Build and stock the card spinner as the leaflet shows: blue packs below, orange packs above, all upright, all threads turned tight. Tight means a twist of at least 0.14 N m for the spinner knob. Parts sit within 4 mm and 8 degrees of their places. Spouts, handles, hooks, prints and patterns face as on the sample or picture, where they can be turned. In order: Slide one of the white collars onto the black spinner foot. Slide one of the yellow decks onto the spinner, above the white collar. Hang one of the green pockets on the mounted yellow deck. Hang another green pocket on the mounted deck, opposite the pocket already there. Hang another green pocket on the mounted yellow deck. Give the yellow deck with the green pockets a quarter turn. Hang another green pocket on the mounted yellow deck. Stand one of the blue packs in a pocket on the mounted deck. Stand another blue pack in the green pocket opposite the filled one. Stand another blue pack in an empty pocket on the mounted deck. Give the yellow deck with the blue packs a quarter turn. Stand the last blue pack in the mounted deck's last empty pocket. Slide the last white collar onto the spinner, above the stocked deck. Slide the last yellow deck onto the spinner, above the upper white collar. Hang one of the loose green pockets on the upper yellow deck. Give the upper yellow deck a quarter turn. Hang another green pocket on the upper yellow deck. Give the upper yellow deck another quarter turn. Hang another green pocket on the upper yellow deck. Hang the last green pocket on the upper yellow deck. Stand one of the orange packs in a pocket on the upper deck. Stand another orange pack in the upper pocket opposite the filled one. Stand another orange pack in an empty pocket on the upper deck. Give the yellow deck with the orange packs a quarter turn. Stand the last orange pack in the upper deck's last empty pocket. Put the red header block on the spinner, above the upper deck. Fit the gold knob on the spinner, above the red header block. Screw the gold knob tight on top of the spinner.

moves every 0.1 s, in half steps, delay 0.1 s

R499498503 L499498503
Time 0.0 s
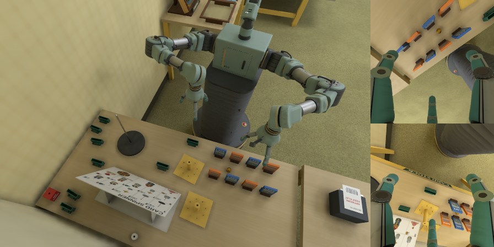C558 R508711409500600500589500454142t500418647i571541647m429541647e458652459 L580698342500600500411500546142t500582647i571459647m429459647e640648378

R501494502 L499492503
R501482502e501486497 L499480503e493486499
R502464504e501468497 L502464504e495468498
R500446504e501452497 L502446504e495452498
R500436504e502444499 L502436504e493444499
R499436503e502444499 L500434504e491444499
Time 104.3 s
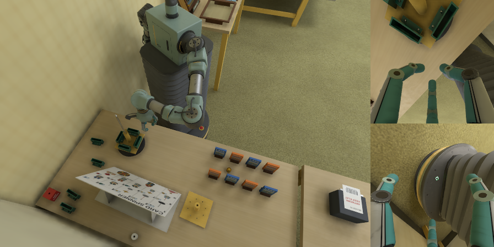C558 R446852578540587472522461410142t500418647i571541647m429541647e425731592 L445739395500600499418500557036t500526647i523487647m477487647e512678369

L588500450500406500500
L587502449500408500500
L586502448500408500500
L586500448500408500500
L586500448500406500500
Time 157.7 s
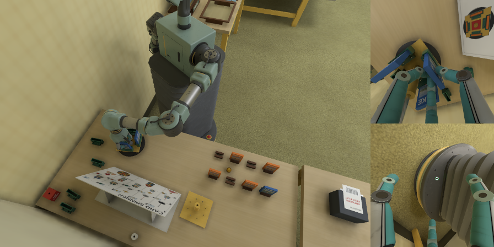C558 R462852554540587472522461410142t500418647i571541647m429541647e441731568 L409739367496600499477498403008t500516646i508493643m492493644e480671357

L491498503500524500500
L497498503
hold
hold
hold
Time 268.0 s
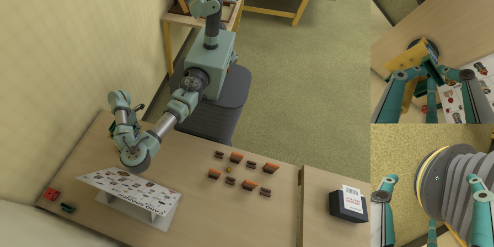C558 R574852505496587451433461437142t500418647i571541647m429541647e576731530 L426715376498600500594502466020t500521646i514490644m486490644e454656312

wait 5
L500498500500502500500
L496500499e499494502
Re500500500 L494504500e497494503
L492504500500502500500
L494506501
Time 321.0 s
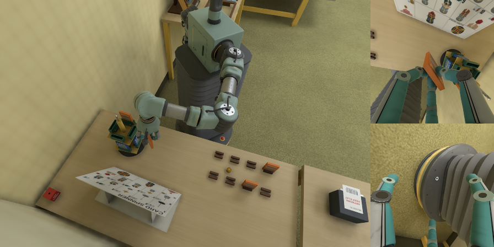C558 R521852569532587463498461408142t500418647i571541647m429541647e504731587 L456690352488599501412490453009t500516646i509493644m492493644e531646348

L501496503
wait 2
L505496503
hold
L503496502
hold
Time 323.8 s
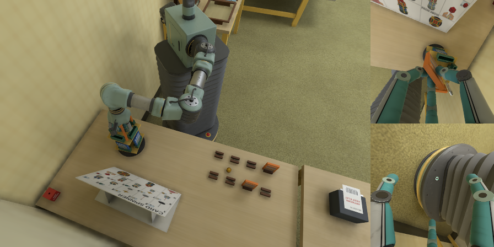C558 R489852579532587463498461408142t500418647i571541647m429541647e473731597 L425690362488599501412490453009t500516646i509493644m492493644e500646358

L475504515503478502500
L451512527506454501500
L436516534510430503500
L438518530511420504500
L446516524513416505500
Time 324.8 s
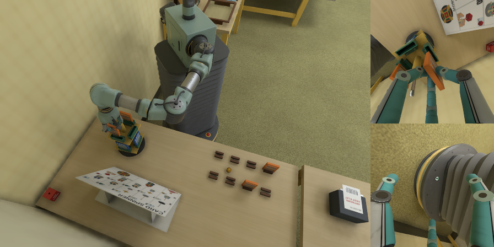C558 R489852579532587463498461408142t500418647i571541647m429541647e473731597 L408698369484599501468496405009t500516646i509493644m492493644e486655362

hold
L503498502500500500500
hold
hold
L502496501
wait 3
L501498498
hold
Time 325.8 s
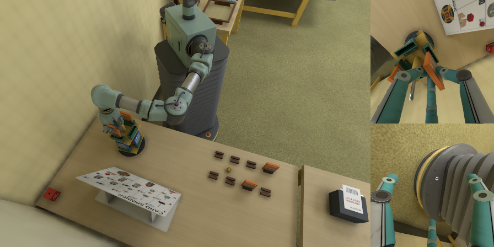C558 R489852579532587463498461408142t500418647i571541647m429541647e473731597 L408698369484599501468496405009t500516646i509493644m492493644e486655362

hold
hold
hold
L503496502
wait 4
L503500499
L507502497
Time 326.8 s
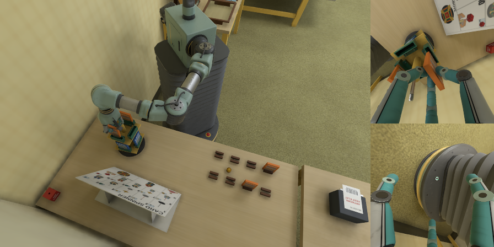C558 R489852579532587463498461408142t500418647i571541647m429541647e473731597 L408698369484599501468496405009t500516646i509493644m492493644e486655362

L509504496
L511504497
L508508498
L505510499
L503510499
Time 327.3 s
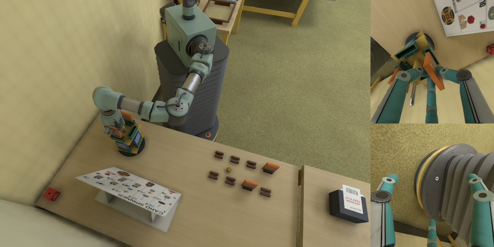C558 R489852579532587463498461408142t500418647i571541647m429541647e473731597 L409700368484599501468496405009t500516646i509493644m492493644e488656361

L502508501
L503506502
L504506500
L504504500501498498500
L504506500499496497500
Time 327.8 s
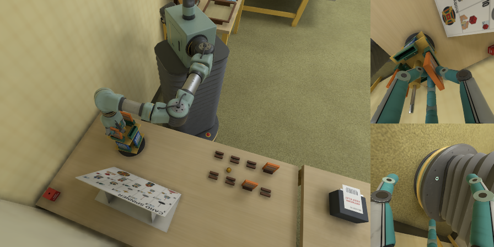C558 R489852579532587463498461408142t500418647i571541647m429541647e473731597 L410702368484599501468496405009t500516646i509493644m492493644e488658361

L501506503498496496500
L498508503499498495500
L495508504497500493500
L493510503497502493500
L493510503497502493500
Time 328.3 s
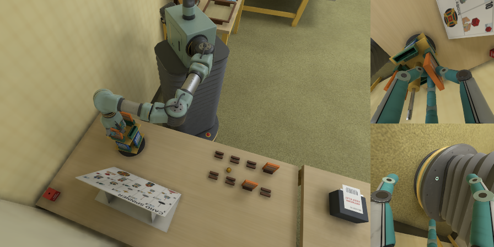C558 R489852579532587463498461408142t500418647i571541647m429541647e473731597 L409705368488599500470496405009t500516646i509493644m492493644e485658362

L496508502498502492500
L495508504498502492500
L496508502496502491500
L496510502496500491500
L496510502497500493500
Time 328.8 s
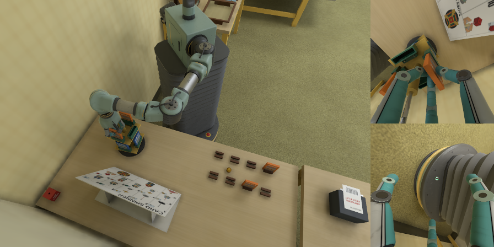C558 R489852579532587463498461408142t500418647i571541647m429541647e473731597 L408707368494600498468496405009t500516646i509493644m492493644e481657364

L498510503497500493500
L501506503
hold
Lm502505499
hold
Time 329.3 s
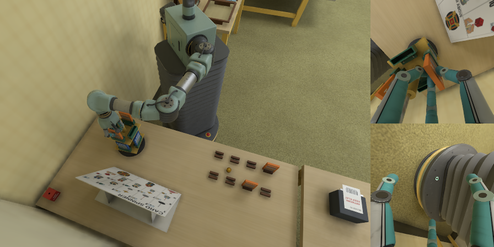C558 R489852579532587462498461408142t500418647i571541647m429541647e473731597 L407709369498600496468496405009t500516646i509493644m492493644e478657365

Lm502503499
Lt500494498
L502498501t500497499i502501500m498501500
Lt500503500i507498502m492498501
Lt500507500i511495502m488495502
L502496501t500508500i511495502m488495502
hold
Lt500502501i503499501m497499501
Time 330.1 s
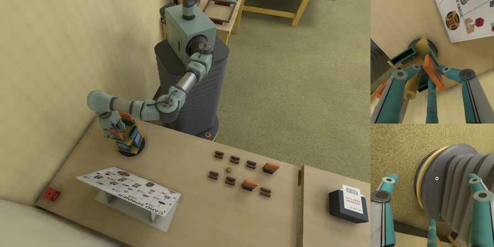C558 R489852579532587462498461408142t500418647i571541647m429541647e473731597 L407709369498600496468496405029t500523646i519488646m481489646e478657365

hold
Lt500499500
hold
L503494499t500502500i501499500m498499500
L503476499t500502500
L503454499
L508432498500496500500
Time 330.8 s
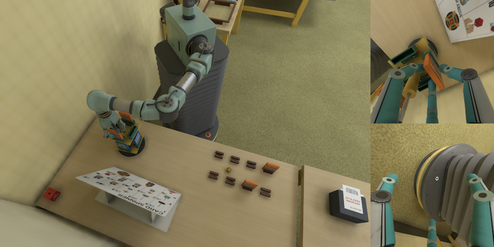C558 R489852579532587463498461408142t500418647i571541647m429541647e473731597 L407708369498600496468496405034t500525647i522487647m478487647e478656365

L520426493500490500500
L553438478502468501500
L588458462502444501500
L615482448503426502500
L623496443503420502500
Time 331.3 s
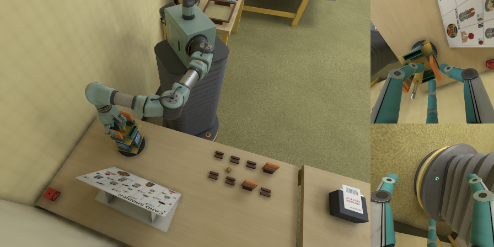C558 R489852579532587462498461408142t500418647i571541647m429541647e473731597 L418694364499600496491496400035t500526647i522487647m477487647e490649360

L626512442503420502500
L623518443502420501500
L622526445502420501500
L619530445502420501500
L619534445502420501500
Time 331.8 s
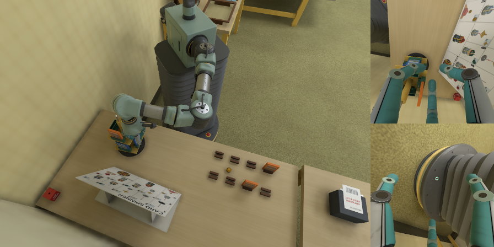C558 R489852579532587463498461408142t500418647i571541647m429541647e473731597 L446698350498600497553499415035t500526647i522487647m477487647e518655355

L619536445503422499500
L620538448502422501500
L622540452502424501500
L626542457502426501500
L631544460502428501500
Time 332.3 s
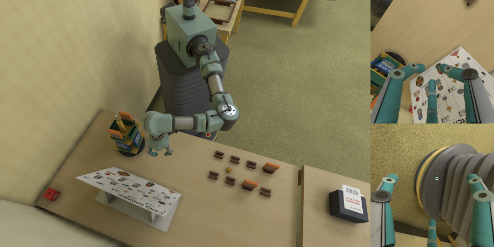C558 R489852579532587463498461408142t500418647i571541647m429541647e472731597 L473707338499600498592500462035t500526647i522487647m477487647e544658358

L634544466500432500500
L636546472500434500500
L637546477500438500500
L640548481502440501500
L642546485502444501500
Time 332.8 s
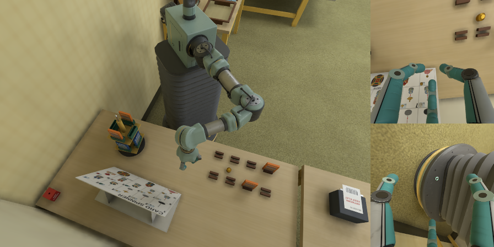C558 R489852579532587463498461408142t500418647i571541647m429541647e472731597 L501718331500600498600501509035t500526647i522487647m477487647e563653365

L644546486502446501500e574480551
L645542484500446500500e564490548
L642540480500444500500e557496546
L644534474501442498500e545498538
L642528469501440498500e534504529
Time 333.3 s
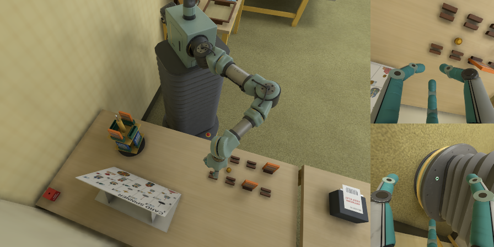C558 R489852579532587463498461408142t500418647i571541647m429541647e472731597 L534728327499600499586501551035t500526647i522487647m477487647e579648377

L637518463501440498500
L629512461500442500500
L617506461500446500500
L603504464500452500500
L584502469498460499500
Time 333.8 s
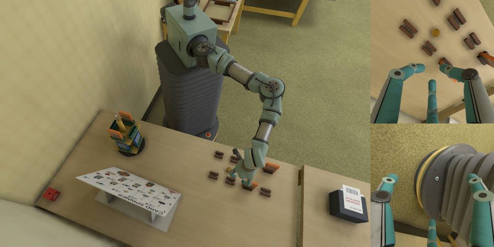C558 R489852579532587463498461408142t500418647i571541647m429541647e472731597 L567734317499600500550500587035t500526647i522487647m477487647e584650381

L566504476499468497500
L540510487499480497500
L517516494
L504512498
L500506500
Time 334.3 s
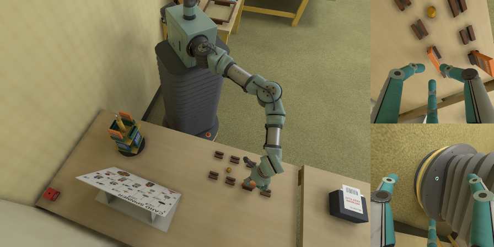C558 R489852579532587463498461408142t500418647i571541647m429541647e472731597 L579737313500600500533500594035t500526647i522487647m477487647e582653379

hold
hold
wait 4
L498498503
hold
hold
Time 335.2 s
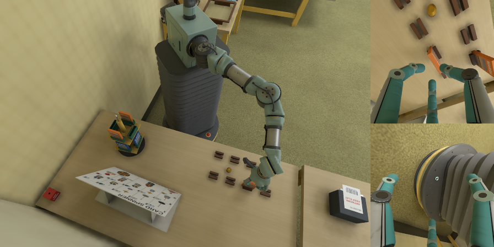C558 R489852579532587463498461408142t500418647i571541647m429541647e472731597 L579737313501600500533500594035t500526647i522487647m477487647e582653378

L499496502
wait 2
L501514505499498502500
L502532508e503520499
L503546507e495530497
L501550503
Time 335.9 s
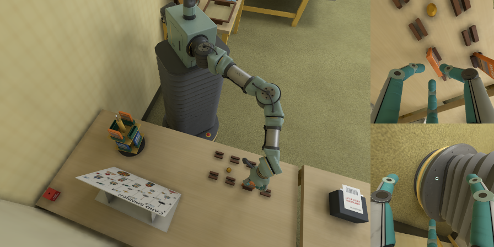C558 R489852579532587463498461408142t500418647i571541647m429541647e472731597 L579741314500600500532500595035t500526647i522487647m477487647e582654379

L499544502
L497532501
L499516502
hold
hold
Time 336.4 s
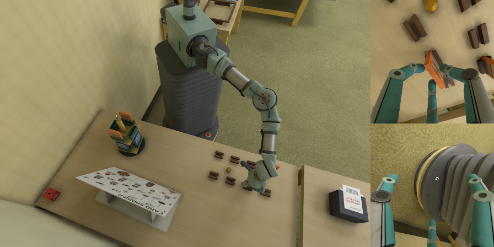C558 R489852579532587463498461408142t500418647i571541647m429541647e472731597 L579750314500600500532500595035t500526647i522487647m477487647e580659377

hold
Lt500496500i496503500m504503500
Lt500488500i489506500m511506500
Lt500488500i489506500m511506500
Lt500497500i497502499m503502499
Lt500496497i494504496m506504496
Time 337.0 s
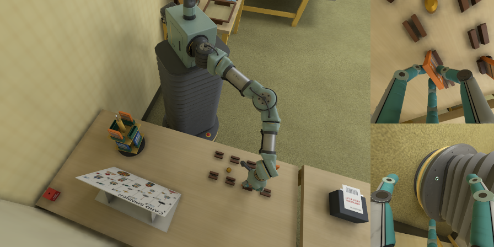C558 R489852579532587463498461408142t500418647i571541647m429541647e472731597 L579750314500600500532500595018t500516647i514491647m485491647e580659377

Lt500493496i493505495m508505495
Lt500493497
Li496504498m504504498
Lm502504499
Li498504499m501504499
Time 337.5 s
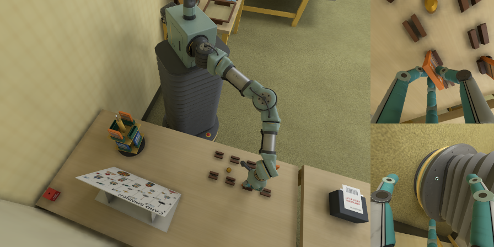C558 R489852579532587463498461408142t500418647i571541647m429541647e472731597 L579750314500600500532500595010t500516646i509493645m491493645e580659377

hold
hold
L499476502
L493456503t500493497i499505498m501505498
L465444504500508500500t500494497i496504497m504504497
L428448508497518501500
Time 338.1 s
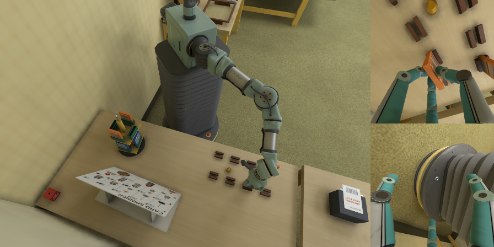C558 R489852579532587463498461408142t500418647i571541647m429541647e472731597 L577744314500600500533500594010t500516646i509493644m491493644e581656378

L388448508497530501500e500476500
L367444509496534500500i498503499m502503499e491478492
L355442509496536500500e481484484
L352446514496536500500e472488476
L351448518497534501500e465494472
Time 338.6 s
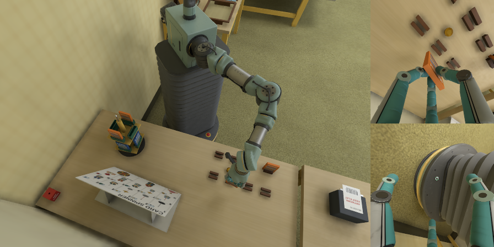C558 R489852579532587462498461408142t500418647i571541647m429541647e472731597 L551734315500600497554503584009t500516646i508493644m491493644e580651377

L353448519498530499500e458502468
L352450521498528499500
L351452523497528501500
L351456527497526501500i499505498m501504498
L353456531498526499500
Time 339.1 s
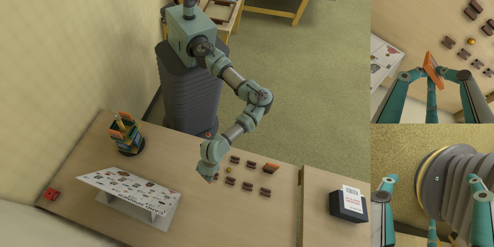C558 R489852579532587463498461408142t500418647i571541647m429541647e472731597 L517723319499600495573504569009t500516646i508493644m491493644e570652370

L355456536497528498500
L358454543497532498500
L360454554496536500500
L364454563496540500500
L371456574494544499500
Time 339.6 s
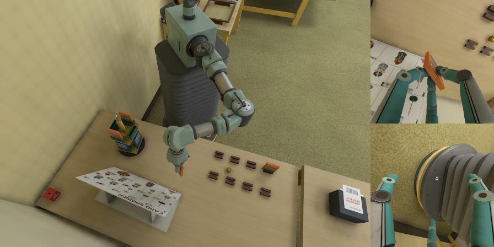C558 R489852579532587463498461408142t500418647i571541647m429541647e472731597 L484713328499600493587504549009t500516646i509494644m491493644e551657360

L378456583493548496500e401502475
L386456593493552496500
L391456600494554494500
L397458606494554494500t500493497i499504499m500504499
L397460606494554494500
